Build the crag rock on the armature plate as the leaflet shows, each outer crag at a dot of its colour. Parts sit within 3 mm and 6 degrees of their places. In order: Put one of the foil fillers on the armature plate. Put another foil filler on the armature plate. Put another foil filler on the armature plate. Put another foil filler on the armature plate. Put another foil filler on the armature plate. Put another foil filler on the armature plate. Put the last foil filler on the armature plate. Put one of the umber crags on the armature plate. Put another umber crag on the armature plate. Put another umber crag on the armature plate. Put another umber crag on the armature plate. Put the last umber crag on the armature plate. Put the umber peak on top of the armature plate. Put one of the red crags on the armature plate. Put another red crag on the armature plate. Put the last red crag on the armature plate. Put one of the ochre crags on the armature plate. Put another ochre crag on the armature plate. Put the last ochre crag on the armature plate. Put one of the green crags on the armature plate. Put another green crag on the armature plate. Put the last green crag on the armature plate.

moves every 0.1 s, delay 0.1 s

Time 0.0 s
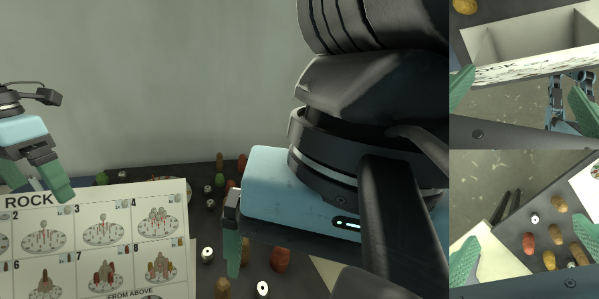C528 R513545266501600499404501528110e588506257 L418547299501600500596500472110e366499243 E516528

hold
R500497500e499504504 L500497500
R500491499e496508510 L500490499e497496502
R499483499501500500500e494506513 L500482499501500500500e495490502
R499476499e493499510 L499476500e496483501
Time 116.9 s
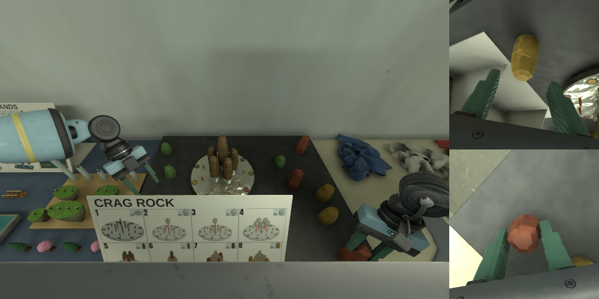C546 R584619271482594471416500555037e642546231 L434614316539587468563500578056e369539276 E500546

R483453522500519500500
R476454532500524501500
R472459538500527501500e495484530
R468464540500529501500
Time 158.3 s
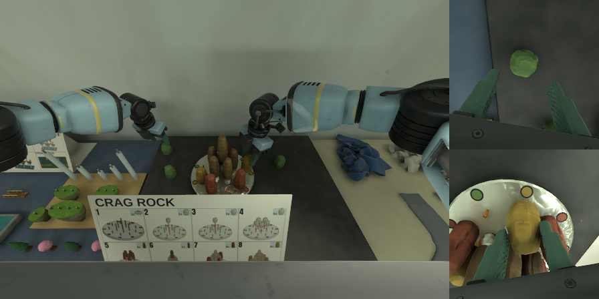C546 R518614344488599493551500414037e582535302 L427619377507597525596500472058e395541297 E500546

R494506500
R498505500
R500507500
R501508500
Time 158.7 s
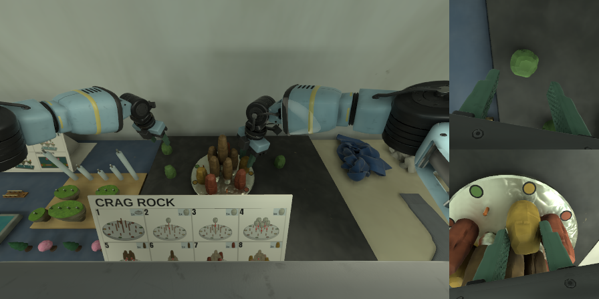C546 R516616344488599493551500414037e580537303 L427619377507597525596500472058e395541297 E500546

R500505500
hold
hold
hold
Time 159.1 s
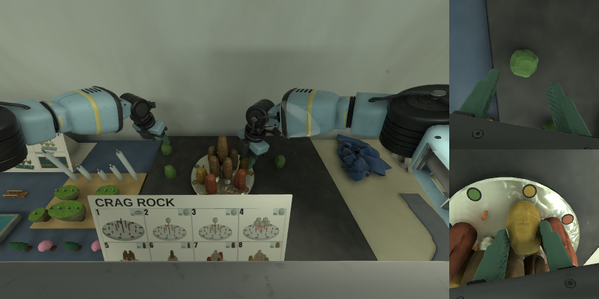C546 R516619344488599493552500414037e580538303 L427619377507597525596500472058e395541297 E500546

L500512501500500500495
L499523503
L500529504
R500501500 L502525506
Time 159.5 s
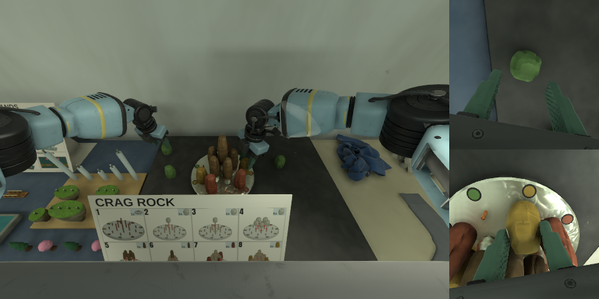C546 R516619344488599493552500414037e579538303 L427626378507597525596500472053e396545297 E500546

R500504500 L502520505
R500508499 L501513504
R500507500 L501508502
R500504500 L501504501
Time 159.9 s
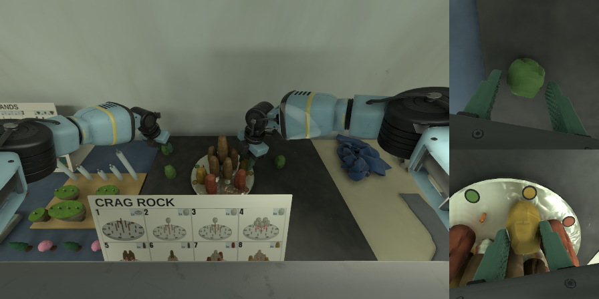C546 R516621344488599493552500414037e579539303 L428634380507597525596500472053e400551299 E500546

hold
hold
R500501500500500500510 L500500500500500500460
R500501500500500500505 L500501500500500500460
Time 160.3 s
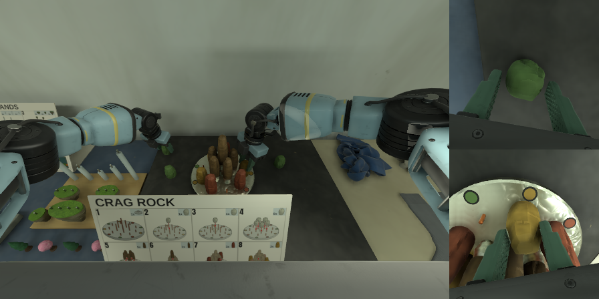C546 R516622344488599493552500414037e579540304 L428634380507597525596500472053e401552299 E500546

L500501500500500500460
L500501500500500500490
L500501500500500500490
L500501500500500500490
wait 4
R500488500 L501485499500504500500e496488500
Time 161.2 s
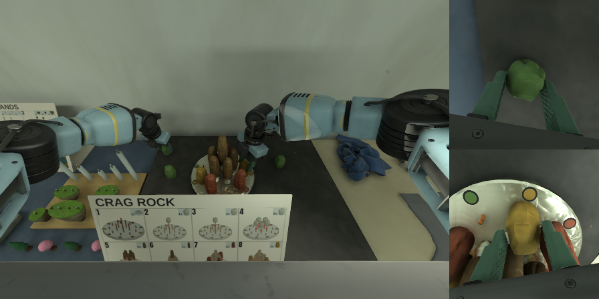C546 R516622344488599493552500414042e579540304 L428634381507597525596500472042e401552299 E500546

R502478501 L504470498500509500500e491480498
R513479506 L512463494500518499500e489479497
R526491510500499500516 L522471486499526500500
R540498517500498500500 L528478484499530500500
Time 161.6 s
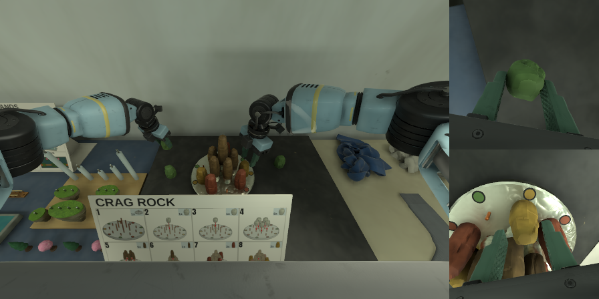C546 R522615346488599493552500415050e584536302 L433622377513597522586500448042e397544298 E500546

R550501521500497500500 L530484483499532500500
R554506522500496500500 L530491482499532499500
R553507523500496500500 L530495482500532499500e503499502
R549507521500497499500 L530497481500532499500e506499503
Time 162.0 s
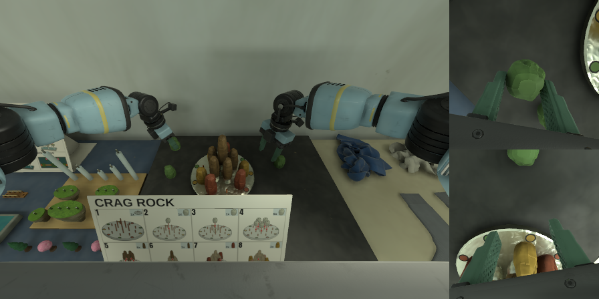C546 R541616354488599492556500417058e590539300 L444617370521597515557500418042e396543297 E500546

R542508517 L530498481500532500500
R531508513501499500500 L529500481500532500500
R521508509500499500500 L530503480499532500500
R511505504 L532504479499532500500
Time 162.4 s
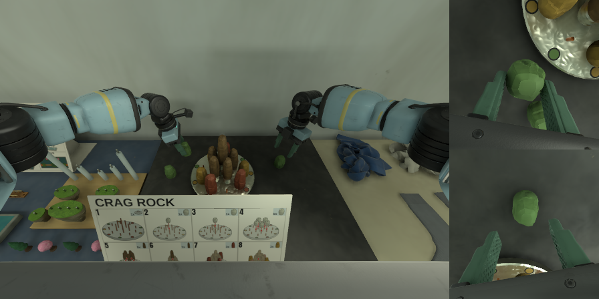C546 R557620361488599492558500419058e594543298 L457617362526597503512500401042e399544299 E500546

L532505479500530500500e517503507
L527507482500524499500e515503506
L520507487500516499500
L511505493500508500500
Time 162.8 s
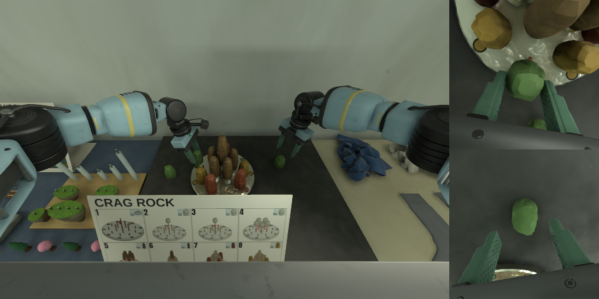C546 R559620362488599491558500419058e594544298 L470619353525597493472500404042e406546301 E500546

hold
hold
R500500500
L500500500
L503501499
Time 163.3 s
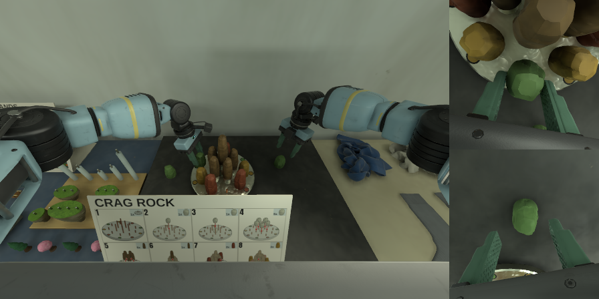C546 R559620362489599492558500419058e594544298 L472620352524597492468500405042e408547302 E500546

L506503498
L506504499
L503503499
L501503500
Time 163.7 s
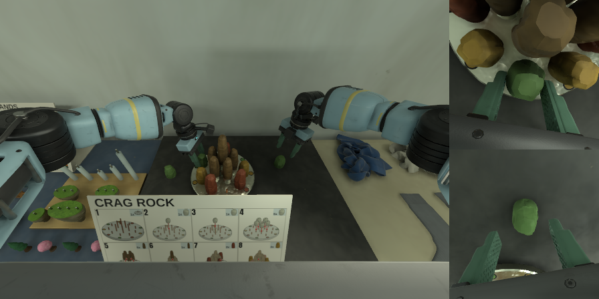C546 R559620362488599492558500419058e594544298 L473621352524597492468500405042e409548302 E500546

L500505500
L500507500
L500508500
L500506500
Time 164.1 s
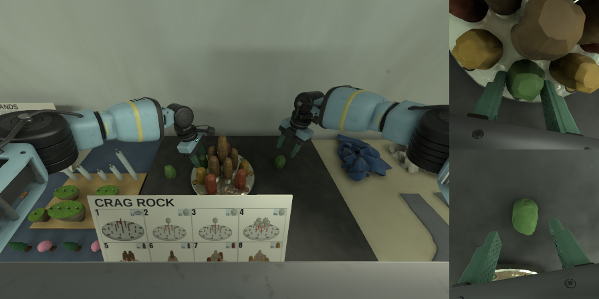C546 R559620362489599492558500419058e594544298 L474624352524597492468500405042e409549302 E500546

hold
hold
hold
R498511499500500500495
R496522498
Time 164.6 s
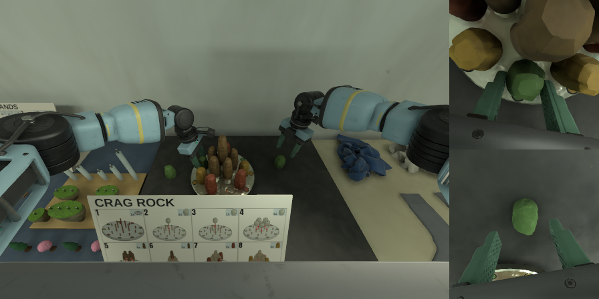C546 R559621362488599492558500419058e593545298 L474625352524597492468500405042e410550302 E500546

R496528497
R497525498 L500500500
R498520498 L500504500
R498514499 L500508500
